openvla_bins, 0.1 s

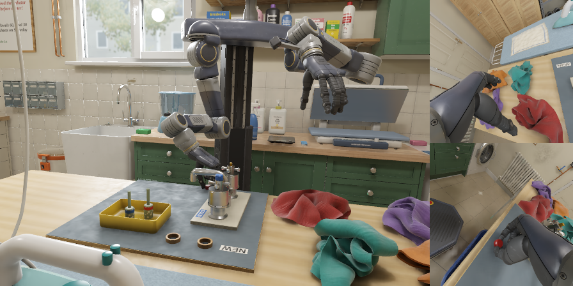R -24 145 1009, -2 98 18, 100 3 -4, 5, tips 15 32 124, 15 62 125, 7 44 71, -10 40 63, -21 39 57. L 266 -95 779, -3 98 19, -28 -19 94, 96, tips 15 12 123, 21 -106 124, 4 -106 125, -13 -107 122, -28 -104 102. Base. Camera 352, 3 -98 -18

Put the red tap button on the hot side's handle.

129 120 126 127 134 128 0 128 128 128 128 128 128 128 128 127 128 128 127 128 128 127 128 128 128 128 128 128 255 128 128 128 128 128 128 128 128 128 128 128 128 128 128 128 128 128 128
